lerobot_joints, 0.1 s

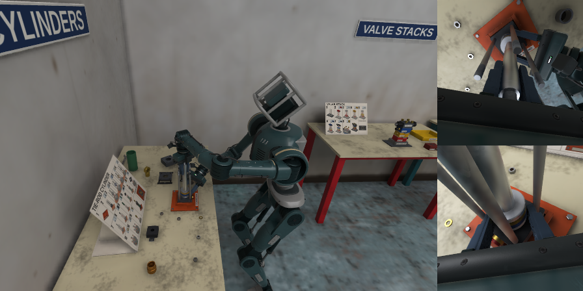R joints 23 24 -44 106 -149 46 4, 506 -5 57, 60 61 -52, 71 -71 -1, 52. L joints 96 9 -90 71 97 -92 -166, 513 3 207, -2 -1 -100, -74 -67 2, 25. Torso joints 393. Base. Camera 484 1091 967, -12 -87 -48, -99 10 5
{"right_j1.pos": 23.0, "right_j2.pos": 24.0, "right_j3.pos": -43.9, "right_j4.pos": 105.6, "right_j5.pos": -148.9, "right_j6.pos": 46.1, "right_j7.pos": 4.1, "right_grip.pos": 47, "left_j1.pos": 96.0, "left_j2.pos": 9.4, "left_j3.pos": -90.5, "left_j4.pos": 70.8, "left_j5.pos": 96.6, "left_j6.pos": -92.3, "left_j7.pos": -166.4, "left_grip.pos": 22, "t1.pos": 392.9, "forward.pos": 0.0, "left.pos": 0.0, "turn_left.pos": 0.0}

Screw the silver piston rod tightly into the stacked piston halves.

{"right_j1.pos": 23.3, "right_j2.pos": 24.0, "right_j3.pos": -43.9, "right_j4.pos": 105.3, "right_j5.pos": -148.7, "right_j6.pos": 45.9, "right_j7.pos": 3.9, "right_grip.pos": 47, "left_j1.pos": 96.0, "left_j2.pos": 9.2, "left_j3.pos": -90.6, "left_j4.pos": 70.5, "left_j5.pos": 96.4, "left_j6.pos": -92.4, "left_j7.pos": -166.6, "left_grip.pos": 0, "t1.pos": 392.8, "forward.pos": 0.0, "left.pos": 0.0, "turn_left.pos": 0.0}
